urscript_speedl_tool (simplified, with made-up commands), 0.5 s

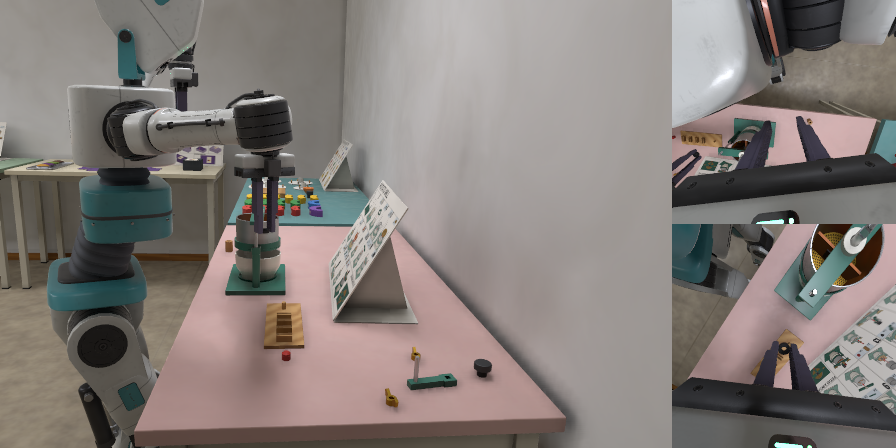R -153 278 1143, 0 100 -1, 81 0 58, 21. L -421 87 1434, 0 100 1, -35 -1 93, 46. Base. Camera 474, 1 23 97, 100 -4 0

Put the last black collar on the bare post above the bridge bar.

right: speedl(in_tool([0.174, 0.050, -0.078, 0.00, 0.00, 0.00]), a=5)
right: rq_move(235)
left: speedl(in_tool([0.000, 0.000, 0.000, 0.00, 0.00, 0.00]), a=5)
left: rq_move(163)
set_base([0.000, 0.000, 0.000])
